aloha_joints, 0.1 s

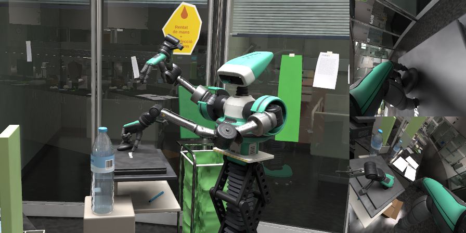R joints 133 43 -86 92 -85 98 -131, 441 -160 1514, 0 0 -100, 100 0 0, 96, tips 15 -12 123, 21 106 124, 4 106 125, -13 107 122, -28 104 102. L joints 72 1 -51 60 56 -66 -45, 624 -91 1216, 46 8 -89, -16 99 0, 48, tips 17 -6 124, 21 -105 124, 5 -33 87, -9 -33 68, -19 -34 62. Torso joints 441. Camera 1521 1549 1697, -57 -80 -17, -82 57 3
[1.261, 0.019, -0.888, 1.042, 0.977, -1.160, -0.791, 0.50, 0.017, -0.006, 0.124, 0.021, -0.105, 0.124, 0.005, -0.033, 0.087, -0.009, -0.033, 0.068, -0.019, -0.034, 0.062, 2.324, 0.757, -1.494, 1.602, -1.488, 1.717, -2.288, 1.00, 0.015, -0.012, 0.123, 0.021, 0.106, 0.124, 0.004, 0.106, 0.125, -0.013, 0.107, 0.122, -0.028, 0.104, 0.102, 0.441]

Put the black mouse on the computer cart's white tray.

[1.260, 0.020, -0.888, 1.044, 0.977, -1.160, -0.791, 0.45, 0.018, -0.013, 0.124, 0.021, -0.106, 0.123, 0.005, -0.033, 0.087, -0.009, -0.033, 0.067, -0.019, -0.034, 0.061, 2.324, 0.757, -1.494, 1.602, -1.488, 1.717, -2.287, 1.00, 0.015, -0.012, 0.123, 0.021, 0.106, 0.124, 0.004, 0.106, 0.125, -0.013, 0.107, 0.122, -0.028, 0.104, 0.102, 0.442]
